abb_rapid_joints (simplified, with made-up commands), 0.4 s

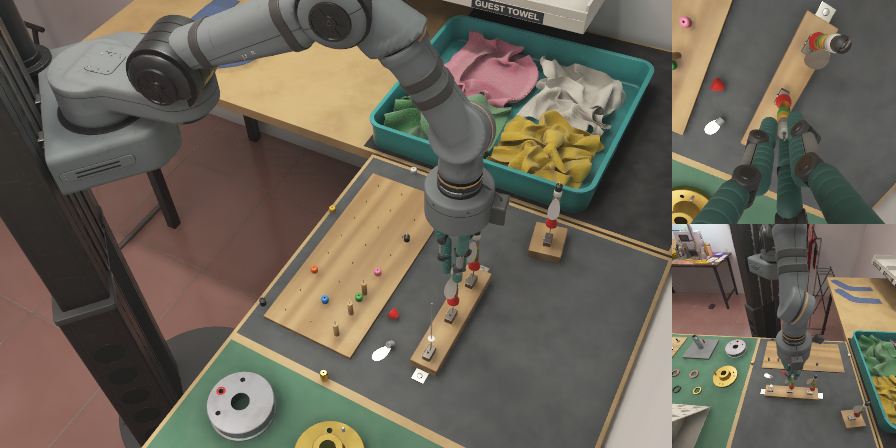R joints 40 -4 57 91 -9 37 24, 516 -342 954, 0 0 -100, 93 36 0, 12. Torso joints 924. Base. Camera 185 -996 1908, 14 64 -75, 95 -31 -9
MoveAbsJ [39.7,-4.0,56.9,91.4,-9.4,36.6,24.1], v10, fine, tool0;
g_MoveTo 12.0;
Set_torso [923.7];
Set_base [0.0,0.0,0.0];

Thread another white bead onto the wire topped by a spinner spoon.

MoveAbsJ [39.7,-4.0,56.9,91.3,-9.5,36.7,24.0], v10, fine, tool0;
g_MoveTo 6.8;
